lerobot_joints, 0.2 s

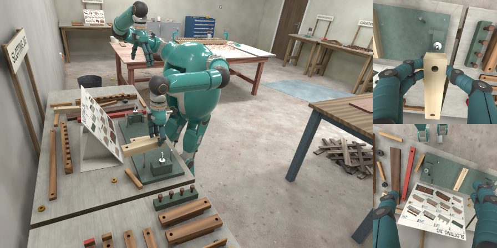R joints 113 34 -51 87 110 -115 -3, 370 5 401, 0 0 -100, 0 100 0, 126, tips 0 -75 146, 12 74 147, -12 74 147. L joints 92 63 -76 57 -81 92 88, 575 386 199, 0 -2 -100, 29 96 -2, 31, tips 0 24 145, 12 -24 146, -12 -23 147. Torso joints 483. Base. Camera 1059 963 721, -65 -57 -51, -70 71 8
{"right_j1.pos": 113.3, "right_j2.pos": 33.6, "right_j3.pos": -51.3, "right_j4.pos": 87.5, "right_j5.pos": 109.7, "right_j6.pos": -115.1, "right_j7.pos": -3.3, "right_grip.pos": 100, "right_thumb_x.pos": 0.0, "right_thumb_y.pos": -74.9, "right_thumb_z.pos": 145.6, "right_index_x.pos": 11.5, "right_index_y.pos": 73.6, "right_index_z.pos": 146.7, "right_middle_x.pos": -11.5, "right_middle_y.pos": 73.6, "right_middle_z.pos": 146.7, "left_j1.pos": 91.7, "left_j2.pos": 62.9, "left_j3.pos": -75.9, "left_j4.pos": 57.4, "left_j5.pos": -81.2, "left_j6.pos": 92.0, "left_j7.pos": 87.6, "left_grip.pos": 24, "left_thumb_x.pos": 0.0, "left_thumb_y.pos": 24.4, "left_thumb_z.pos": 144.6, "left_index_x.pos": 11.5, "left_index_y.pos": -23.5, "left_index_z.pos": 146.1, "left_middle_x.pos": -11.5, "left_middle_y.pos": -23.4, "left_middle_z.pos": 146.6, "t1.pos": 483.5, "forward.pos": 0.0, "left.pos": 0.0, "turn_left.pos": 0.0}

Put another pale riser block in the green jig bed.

{"right_j1.pos": 113.2, "right_j2.pos": 33.5, "right_j3.pos": -51.4, "right_j4.pos": 87.3, "right_j5.pos": 109.6, "right_j6.pos": -115.1, "right_j7.pos": -3.5, "right_grip.pos": 100, "right_thumb_x.pos": 0.0, "right_thumb_y.pos": -74.9, "right_thumb_z.pos": 145.6, "right_index_x.pos": 11.5, "right_index_y.pos": 73.6, "right_index_z.pos": 146.8, "right_middle_x.pos": -11.5, "right_middle_y.pos": 73.6, "right_middle_z.pos": 146.8, "left_j1.pos": 91.6, "left_j2.pos": 62.8, "left_j3.pos": -75.9, "left_j4.pos": 57.0, "left_j5.pos": -81.2, "left_j6.pos": 91.9, "left_j7.pos": 87.4, "left_grip.pos": 13, "left_thumb_x.pos": 0.0, "left_thumb_y.pos": -7.4, "left_thumb_z.pos": 128.8, "left_index_x.pos": 11.5, "left_index_y.pos": 2.4, "left_index_z.pos": 136.1, "left_middle_x.pos": -11.5, "left_middle_y.pos": 3.6, "left_middle_z.pos": 135.6, "t1.pos": 483.5, "forward.pos": -13.9, "left.pos": -26.5, "turn_left.pos": 4.3}
